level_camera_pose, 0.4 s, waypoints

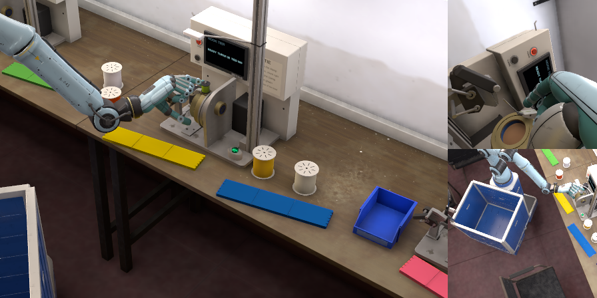R -59 1183 1703, 87 48 11, 37 -79 49, 67, tips 18 -2 148, 18 113 149, 7 52 88, -12 48 78, -26 47 70. Camera 1305, 1 62 78, 100 -2 0
R485796676587548511537421549067t500500500i500500500m500500500r500500500l500500500

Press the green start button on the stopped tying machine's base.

R475787673587548511537421549067
